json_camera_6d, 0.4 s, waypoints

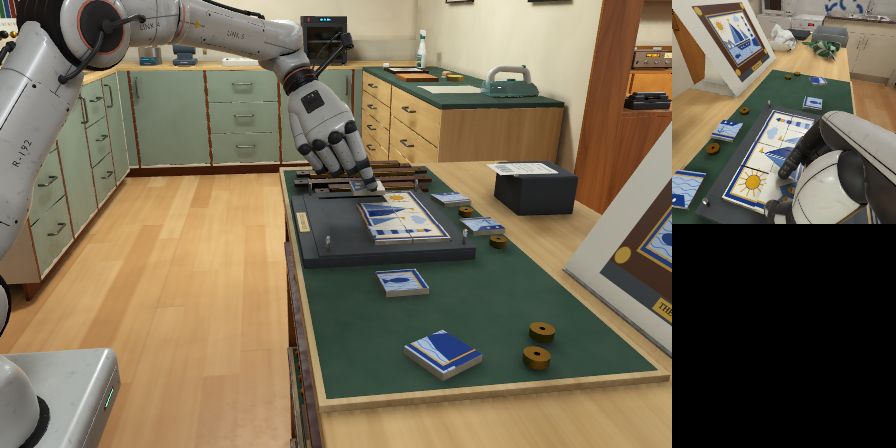R 57 -87 992, 48 76 43, 14 42 -90, 19, tips 21 38 177, 21 93 178, 9 64 89, -14 61 79, -31 59 72. Base. Camera 346, 1 -93 -36
{"arm": {"position": [0.057, -0.087, 0.992], "rotation": [0.865, -0.491, -0.102, 0.135, 0.424, -0.896], "gripper": 0.019, "thumb": [0.021, 0.038, 0.177], "index": [0.021, 0.093, 0.178], "middle": [0.009, 0.064, 0.089], "ring": [-0.014, 0.061, 0.079], "little": [-0.031, 0.059, 0.072]}, "base": [0.000, 0.000, 0.000]}

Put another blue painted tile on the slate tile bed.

{"arm": {"position": [0.057, -0.070, 0.998], "rotation": [0.867, -0.489, -0.100, 0.138, 0.428, -0.893], "gripper": 0.004, "thumb": [0.023, 0.058, 0.172], "index": [0.024, 0.074, 0.172], "middle": [0.009, 0.064, 0.089], "ring": [-0.014, 0.062, 0.079], "little": [-0.030, 0.059, 0.072]}, "base": [0.000, 0.000, 0.000]}
